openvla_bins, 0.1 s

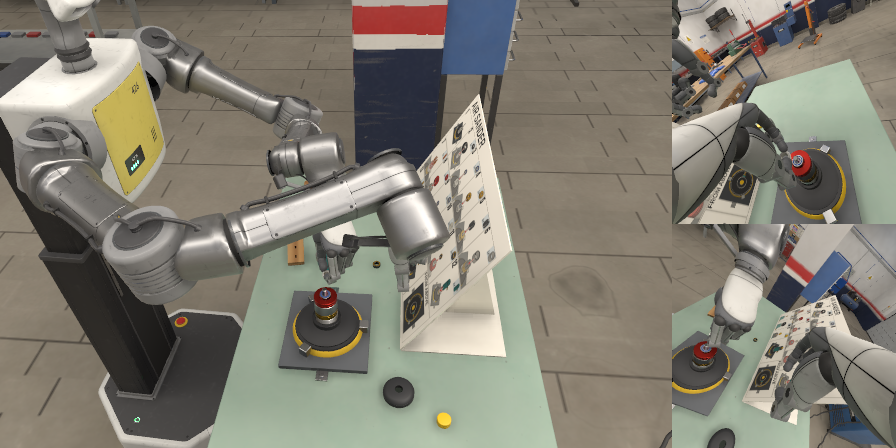R 116 84 889, 5 75 66, 20 -66 73, 15, tips 16 29 122, 17 73 124, 7 47 80, -11 44 71. L -19 98 1014, -11 79 60, -39 -59 71, 3, tips 17 -36 122, 20 -63 124, 7 -48 68, -11 -46 60. Base. Camera 910, -4 -75 -66

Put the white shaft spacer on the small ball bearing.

128 128 128 128 128 128 37 128 128 128 128 128 128 128 128 128 128 128 128 127 133 129 128 128 128 0 128 128 128 128 128 128 128 128 128 128 128 128 128 128 128
